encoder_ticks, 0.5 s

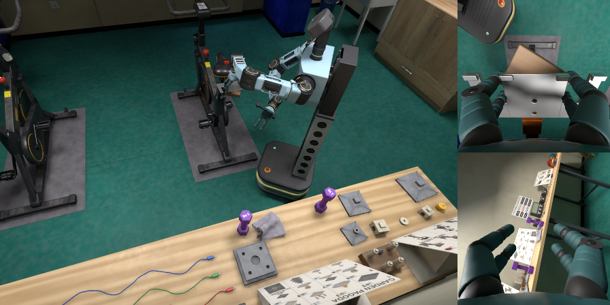R joints 49 2 -106 100 -66 -27 -84, 233 296 105, 14 99 7, 29 3 -96, 60, tips 18 -37 131, 19 39 131, -19 38 131, -19 -38 131. L joints 102 17 -109 86 -79 74 104, 489 34 82, 4 -2 -100, 79 61 2, 91, tips 20 55 130, 19 -52 132, -19 -52 132, -19 55 132. Torso joints 640. Base. Camera 85 1414 1206, 18 -60 -78, -94 -34 4
2603,2067,843,3185,1299,1743,1096,60,18,-37,131,19,39,131,-19,38,131,-19,-38,131,3206,2246,803,3032,1150,2886,3230,91,20,55,130,19,-52,132,-19,-52,132,-19,55,132,640,0,0,2048

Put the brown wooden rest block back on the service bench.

2490,2073,913,3151,1319,1543,1067,60,18,-38,131,19,38,131,-19,38,131,-19,-39,131,3190,2247,802,3022,1151,2871,3215,76,18,28,132,19,-13,129,-19,-12,129,-19,12,130,639,0,0,2048
